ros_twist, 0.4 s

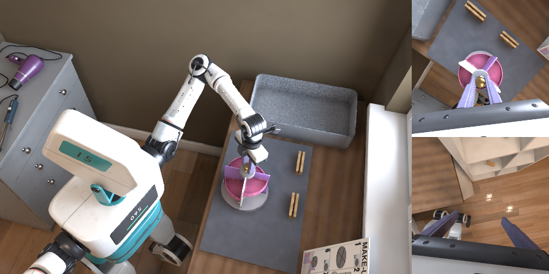R 419 -336 237, 0 0 -100, 0 -100 0, 128. L 318 396 207, 0 0 -100, 91 -41 0, 27. Base. Camera 612 -233 1418, -34 44 -83, 81 58 -2

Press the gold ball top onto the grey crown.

right_twist: {linear: {x: 0.000, y: 0.000, z: 0.000}, angular: {x: 0.00, y: 0.00, z: 0.00}}
right_gripper: {position: 0.128}
left_twist: {linear: {x: 0.000, y: 0.000, z: 0.007}, angular: {x: 0.00, y: 0.00, z: 0.00}}
left_gripper: {position: 0.000}
cmd_vel: {linear: {x: 0.000, y: 0.000}, angular: {z: 0.000}}
